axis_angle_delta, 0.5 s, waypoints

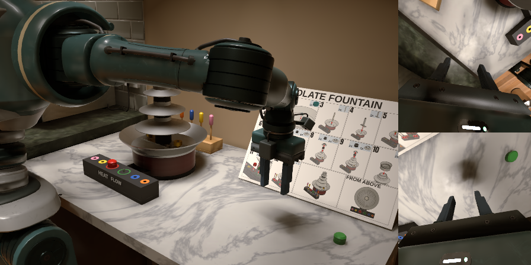R 381 -460 102, 2 0 -100, -14 -99 0, 46. L 408 280 212, 4 -8 -100, -86 -50 1, 64. Base. Camera -318 -813 487, 73 60 -32, 64 -77 1

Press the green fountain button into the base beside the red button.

right position: 3.1 -14.7 -3.3; rotation: -0.03 0.29 0.96 4.1
left position: 0.0 0.0 0.0
base: 0.0 0.0 0.0
